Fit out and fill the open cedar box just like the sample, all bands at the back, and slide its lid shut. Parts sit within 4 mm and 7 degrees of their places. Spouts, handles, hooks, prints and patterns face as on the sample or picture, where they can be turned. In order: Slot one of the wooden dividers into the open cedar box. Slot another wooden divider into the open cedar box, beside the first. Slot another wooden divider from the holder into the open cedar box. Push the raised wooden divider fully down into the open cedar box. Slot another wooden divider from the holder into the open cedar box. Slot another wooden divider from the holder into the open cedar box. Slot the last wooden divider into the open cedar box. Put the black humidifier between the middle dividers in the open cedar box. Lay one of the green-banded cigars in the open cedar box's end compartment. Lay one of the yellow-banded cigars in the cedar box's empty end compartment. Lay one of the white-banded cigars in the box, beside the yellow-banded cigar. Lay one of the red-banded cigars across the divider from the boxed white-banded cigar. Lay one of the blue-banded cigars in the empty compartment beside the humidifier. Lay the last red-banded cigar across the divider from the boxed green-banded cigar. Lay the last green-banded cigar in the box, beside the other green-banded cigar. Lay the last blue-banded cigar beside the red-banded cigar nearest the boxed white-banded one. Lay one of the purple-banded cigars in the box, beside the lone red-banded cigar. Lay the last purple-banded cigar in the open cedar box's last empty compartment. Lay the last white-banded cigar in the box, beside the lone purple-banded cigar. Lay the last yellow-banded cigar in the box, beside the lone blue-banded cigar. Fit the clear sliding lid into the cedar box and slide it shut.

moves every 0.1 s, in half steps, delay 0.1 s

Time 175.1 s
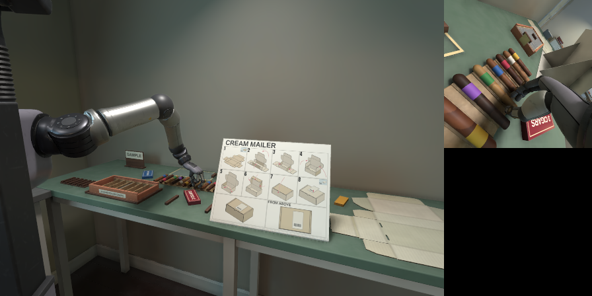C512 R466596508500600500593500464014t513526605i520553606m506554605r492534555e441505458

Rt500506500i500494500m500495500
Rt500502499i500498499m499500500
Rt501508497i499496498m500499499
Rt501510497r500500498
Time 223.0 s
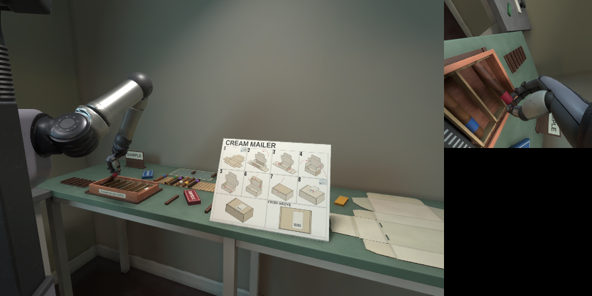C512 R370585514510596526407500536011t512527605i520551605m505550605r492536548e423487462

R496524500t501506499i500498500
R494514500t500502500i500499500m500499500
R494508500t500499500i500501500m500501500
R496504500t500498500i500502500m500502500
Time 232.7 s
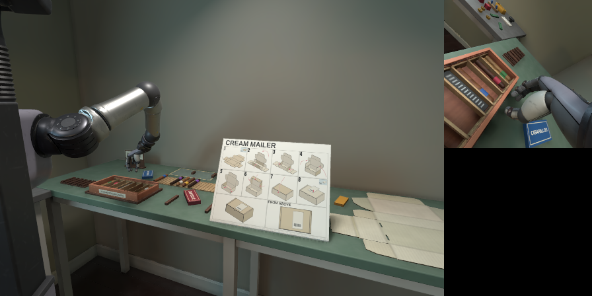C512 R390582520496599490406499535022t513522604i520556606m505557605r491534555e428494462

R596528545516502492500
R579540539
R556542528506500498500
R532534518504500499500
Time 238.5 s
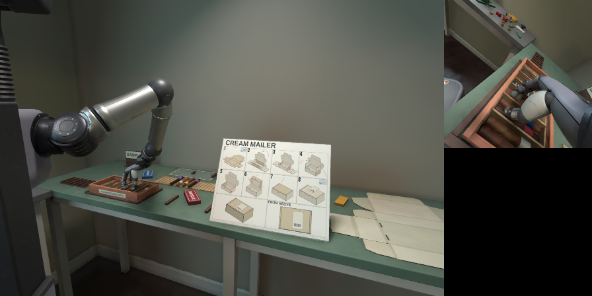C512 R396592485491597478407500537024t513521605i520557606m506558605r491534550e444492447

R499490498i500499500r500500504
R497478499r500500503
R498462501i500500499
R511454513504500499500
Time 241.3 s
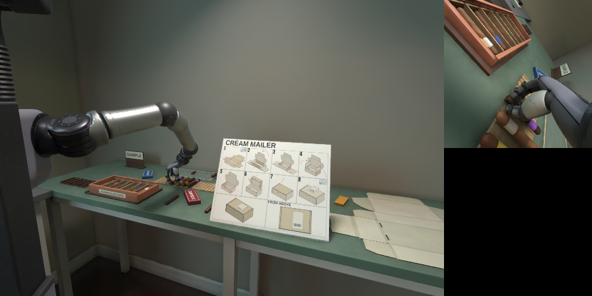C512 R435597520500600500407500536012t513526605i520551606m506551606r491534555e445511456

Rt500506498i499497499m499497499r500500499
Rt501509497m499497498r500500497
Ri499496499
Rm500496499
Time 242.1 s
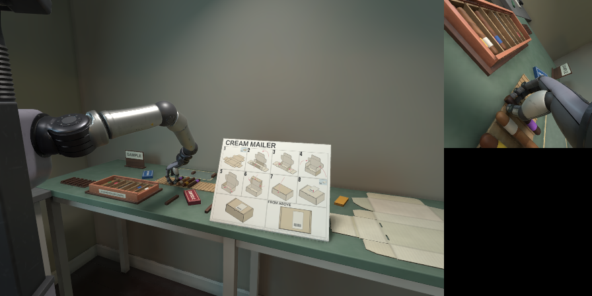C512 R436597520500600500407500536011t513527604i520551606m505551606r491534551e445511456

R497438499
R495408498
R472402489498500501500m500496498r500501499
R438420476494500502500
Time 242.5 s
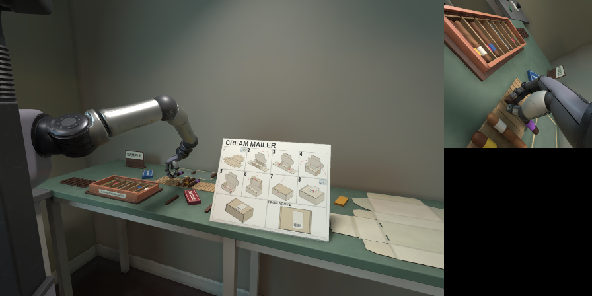C512 R435587520500600500407500536011t513527604i520551606m505551606r491534549e445505453

R404450466491500504500
R382476459489500504500
R372490456489500504500
R370496455487500505500
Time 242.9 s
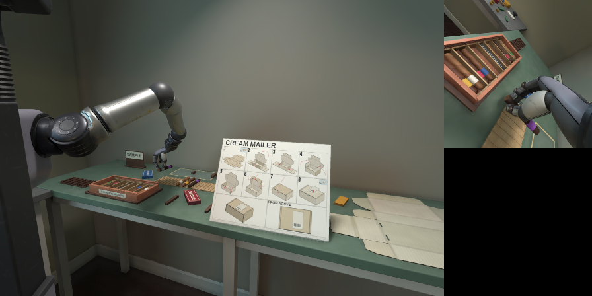C512 R417579514498600494407500536011t513527604i520551606m506551605r491535549e443493450

R370498455487500505500
R369500453487500505500e460470517
R369500453489498504500e456472521
R369500453489500506500e455476523
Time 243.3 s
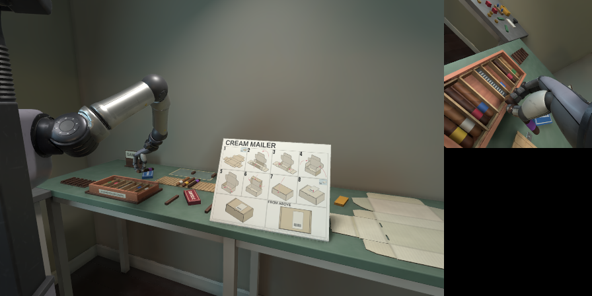C512 R398579507496599488407501536011t513527604i520551606m506551605r491535549e438489451

R372502454489500506500e454484526
R377504457489500506500e455490528
R392508462491500504500e459498528
R414512470493500503500e467504525
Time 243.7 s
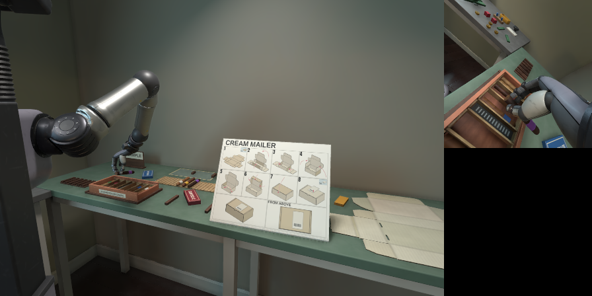C512 R377579499493598482407500536011t513527604i520551606m506551605r491535549e430485455

R443512479
hold
R487502494
hold
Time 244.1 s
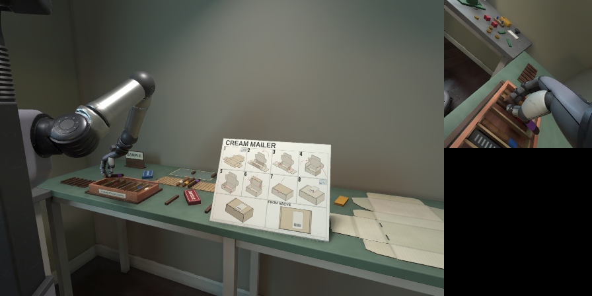C512 R367581496493598479407500536011t513527604i520551606m506551605r491535549e426486459

R497498499
hold
R499500498
R499512498504498499500
R499526498507498497500
R497536499
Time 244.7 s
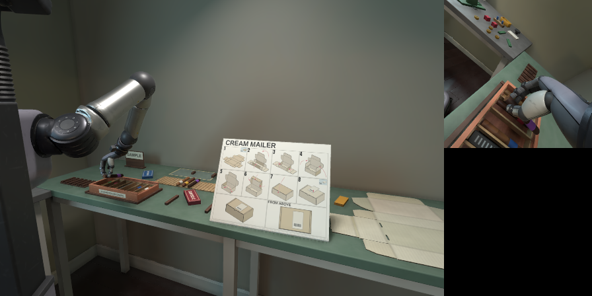C512 R367582496493598480407500536011t513527604i520551606m506551605r491535549e426486459

R497538499
R499538498502500499500
R499534498t501505499i500497499m500497499r500501499
R499524498t500502500i500499500m500499500r500501500
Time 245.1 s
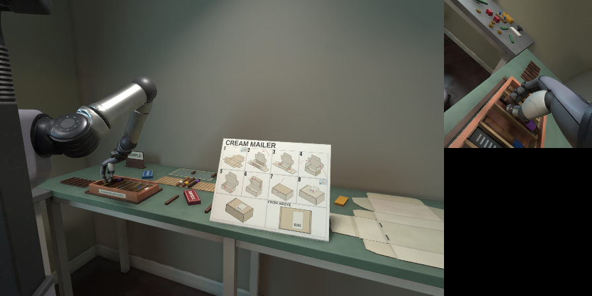C512 R367589496494598482406500535011t513527604i520551606m506551605r491535549e426492462

R498514501t500499500i500501500m500501500r500499500
Rt500498500i500502500m500502500r500499501
Rt500497500i500504500m500504500
Rt500496500i500504500m500504500
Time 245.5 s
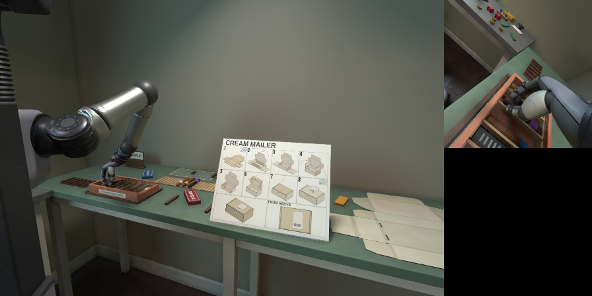C512 R367591496494598483406500535015t513525605i520552606m506553606r491535549e427493463

Rt500498500i500504500r500500502
Rr500499504
Ri500501500r500499505
R499496498
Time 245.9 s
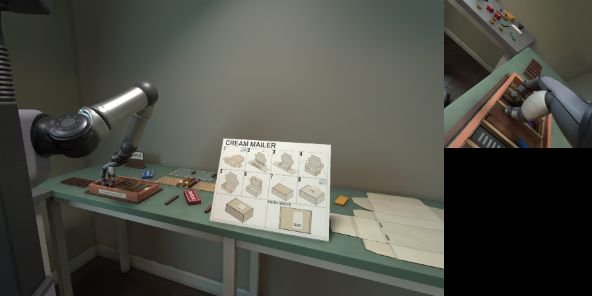C512 R367591496494598483406500535021t513523605i520557606m506556606r492534551e427493463

R499492498r500500502
R499480498r500500501
R499464498r500500501
R518454502502500499500t500499500
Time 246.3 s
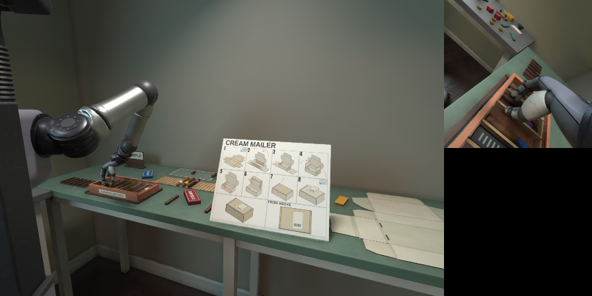C512 R368590496494598483406500535021t513523605i520557606m506556606r492534555e427491462

R550452507504500499500
R584462513506500498500
R609476517507500497500
R623490520507500497500
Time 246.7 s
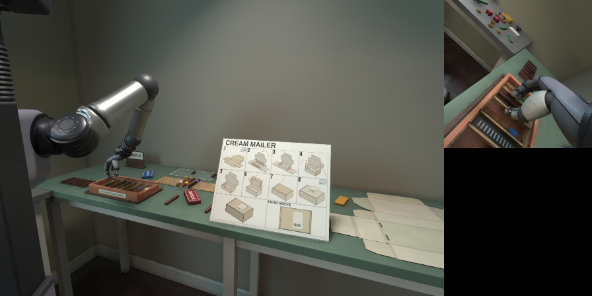C512 R377583498494599485406500535022t513522605i520557606m506556606r492534555e433487455

R630496522507500497500e550508462
R632498521507500495500e546512463
R632498521507500495500e543516467
R630498522507500495500e542522469
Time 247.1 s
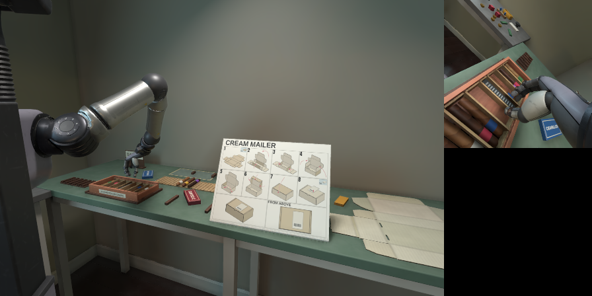C512 R396582502495599489406499535022t513522605i520557606m506556606r492534555e439488450

R632498521507500497500e538526475
R632500521507500495500e535530478
R632500521507500495500e530534484
R630500522507500495500e528540489
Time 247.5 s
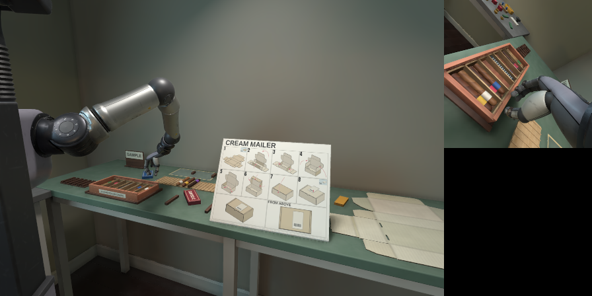C512 R421582506497600494406500535022t513522605i520557606m506556606r492534555e447494444

R630500522509502496500e524542495
R625510521509502496500
R617526520
R596540515505500496500
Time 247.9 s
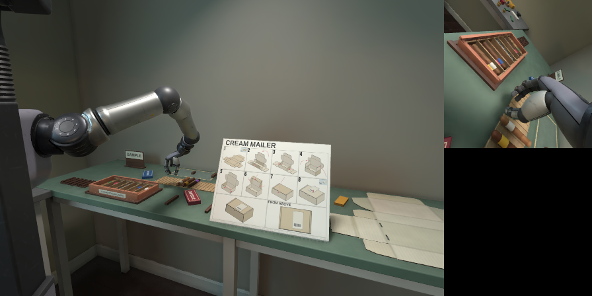C512 R441582510499600498407499536022t513522605i520557606m506556606r492534555e450500444

R570544510
R541536506
R520520501
hold
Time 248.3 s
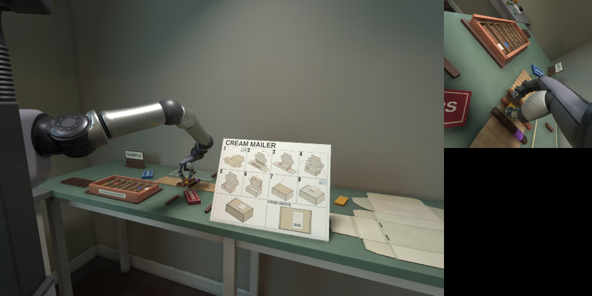C512 R455590512500600500407500536022t513522605i520557606m506556606r492534555e451510448

R500500500
hold
hold
R509510495
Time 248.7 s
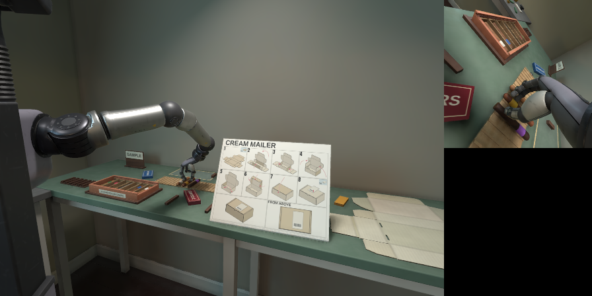C512 R456590512500600500407500536022t513522605i520557606m506556606r492534555e451511448

R518522491
R520534490
R513538495t500505500i500494500m500495500
R505530496t500506500m500494500
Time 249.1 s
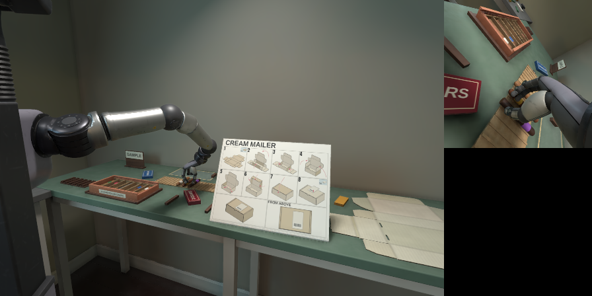C512 R459595511500600500407500536020t513522605i520556606m506555606r492534555e451515450

R499518498t500506500i500493500m500494500
Rt500506500i500495500m500496500
Rt500502499i499497499m499498499
Rt500507498i499496498m499497498r500500499
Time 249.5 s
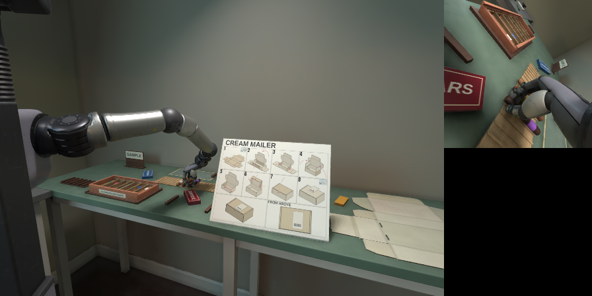C512 R458597511500600500407500536012t513526605i521551606m506551606r492534555e451516450

Rt501508497i499496498m499496498r500500497
hold
hold
Rr500500498
R499500498
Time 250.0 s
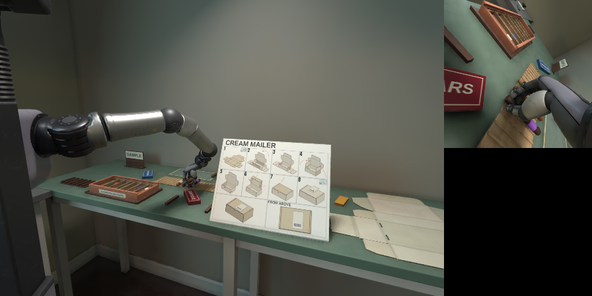C512 R459597511500600500407500536011t513527604i520551606m505551605r492534552e451516450

R499494498
R499478498r500501498
R499456498
R497422497
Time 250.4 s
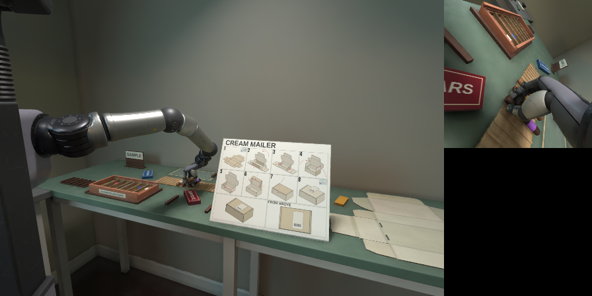C512 R459596511500600500407500536011t513527604i520551606m505551605r491534550e451515450

R487400494
R458410484496500501500t500507498r500501499
R421434472493500503500
R393464461489500504500
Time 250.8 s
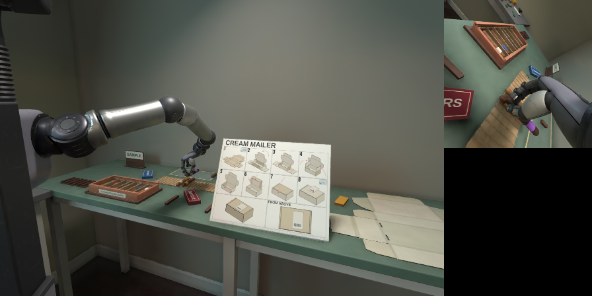C512 R455582510500600499407500536011t513527604i520551605m505550605r491535549e452506445

R377482457489500504500
R372494454487500505500
R369498453487500505500e478450493
R369498453487500505500
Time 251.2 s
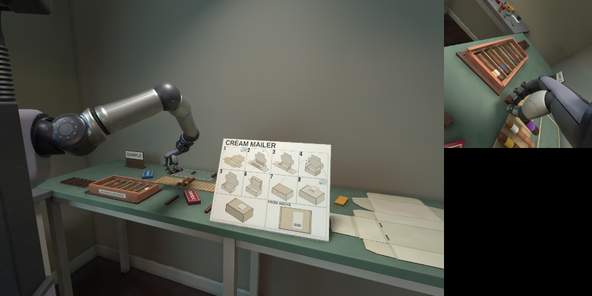C512 R432579502497600492407500536011t512527604i520551605m505550605r491536549e451494439

R369498453489500504500
R372498454489500504500
R372500454488500507500
R376504455488500507500
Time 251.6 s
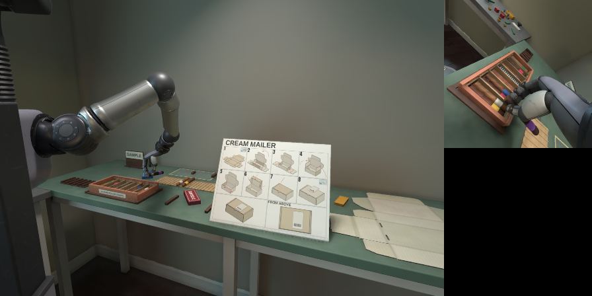C512 R413579495495599486407501536011t512527604i520551605m505550605r491536549e447489439

R384508458489500506500
R404510466493500503500
R428512474
R458508484
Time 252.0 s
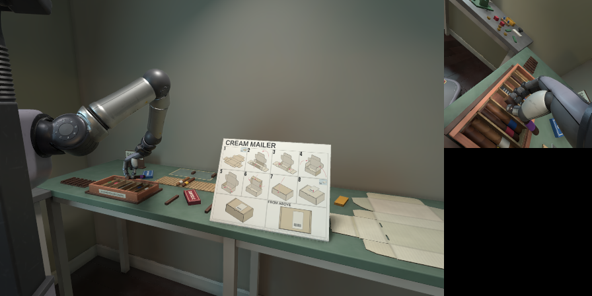C512 R395580488493598480407500536011t512527604i520551605m505550605r491536549e443486443

hold
hold
hold
hold
R497512499504498500500
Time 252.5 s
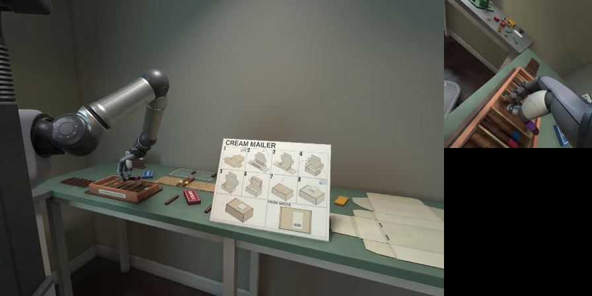C512 R391581487493598480407500536011t512527604i520551605m505550605r491536549e441486445

R497526499508496499500
R497536499
R498540501
R498538501
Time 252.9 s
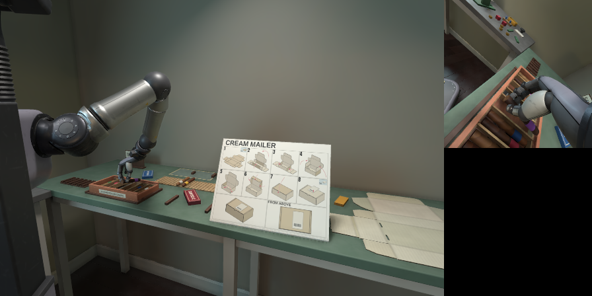C512 R391584487493598483406499534011t512527604i520551605m505550605r491536549e443488446

R497534499t500505499m500497499
R497524499t500502500i500499500m500499500
R498516501502500499500t500499500i500501500m500501500
Rt500498500i500502500m500502500
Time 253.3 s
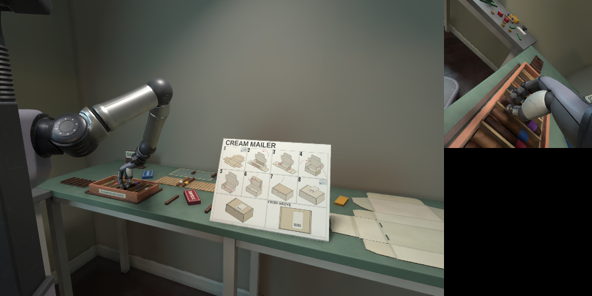C512 R391590487493598483406499534011t513527605i520551606m505551606r491536549e443492448

Rt500497500i500504500m500504500
Rt500496500i500504500m500504500
Rt500498500i500504500m500504500r500499503
Rt500499500r500499504
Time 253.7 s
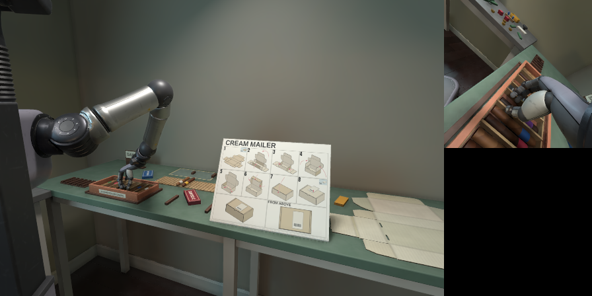C512 R391592487493598484406499534019t513523605i520555606m505555606r491536549e444493449

Rr500499505
Rr500499504
R499496498
R499490498
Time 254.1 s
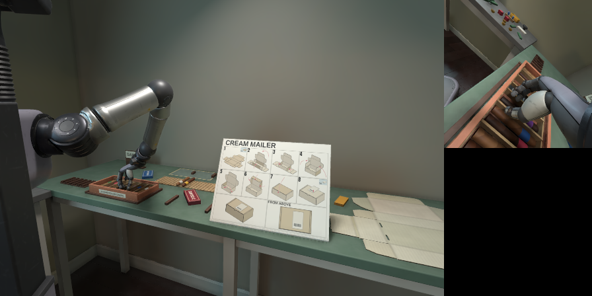C512 R391592487493598484406499534021t513523605i520557606m505557606r492534554e444493449

R499476498r500500501
R500458500t500499500
R522450513502500499500
R551452532506500498500
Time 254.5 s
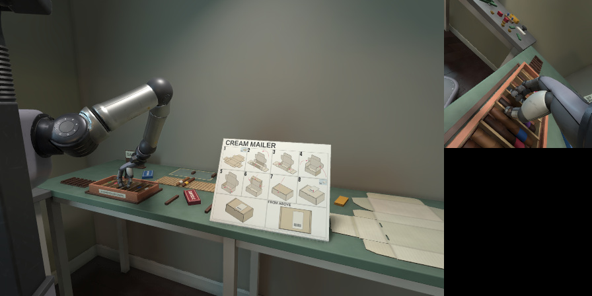C512 R391587487493598484406499534022t513522605i520557606m505557606r492534555e443490446

R584466552509500495500e509492479
R603482564511502494500e514508491
R612492571511502494500
R615498572511502496500
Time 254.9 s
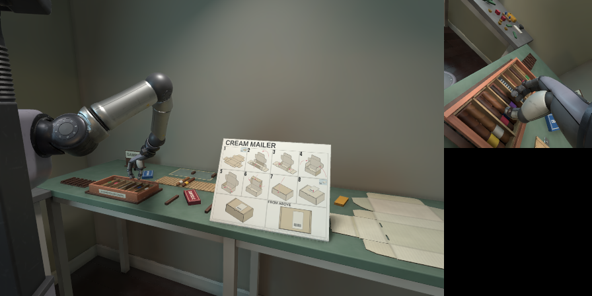C512 R405582496495599489406500535022t512522605i520557606m505557606r492534555e446490443

R617500573513500495500
R617500573513502495500
R612512569512502493500
R603530564511502494500
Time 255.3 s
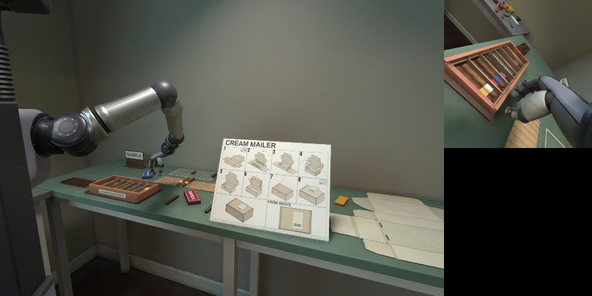C512 R423582508497600495406499535022t512522605i520557606m505557606r492534555e448495445

R581542551
R558544536506500498500
R533534520
hold
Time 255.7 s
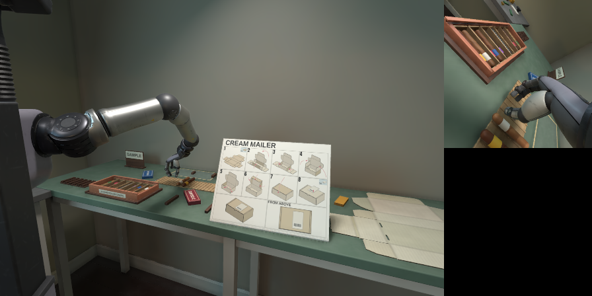C512 R439589518499600499406500535022t512522605i520557606m505557606r492534555e448507451

hold
hold
hold
R511510496
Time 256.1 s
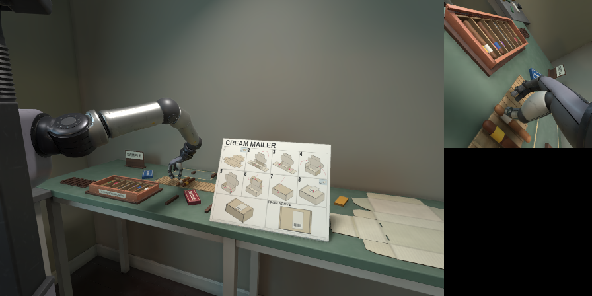C512 R440590518500600500406500535022t512522605i520557606m505557606r492534555e448508452

R521522492
R522534492
R515538494t500505500i500495500m500495500
R505530496t500506500i500494500m500494500
